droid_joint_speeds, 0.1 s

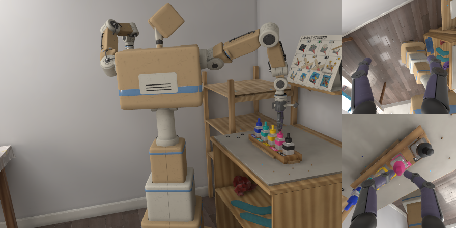R joints 41 124 -106 113 -27 5 -82, 3 -606 161, 0 1 -100, -94 35 0, 19, tips 0 -18 146, 0 18 146. L joints 138 13 -142 71 -72 55 -135, 454 279 450, 0 0 -100, 0 -100 0, 126, tips 0 75 146, 0 -74 147. Torso joints 627. Base. Camera -1634 -292 679, 96 15 -24, 14 -99 -8

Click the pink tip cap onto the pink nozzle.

[0.01, -0.03, -0.03, -0.03, 0.02, -0.01, 0.00, 0.92, 0.000, 0.000, 0.000, 0.000, 0.000, 0.000, 0.00, 0.00, 0.00, 0.00, 0.00, 0.00, 0.00, 0.00, 0.000, 0.000, 0.000, 0.000, 0.000, 0.000, 0.000, 0.000, 0.000, 0.00]
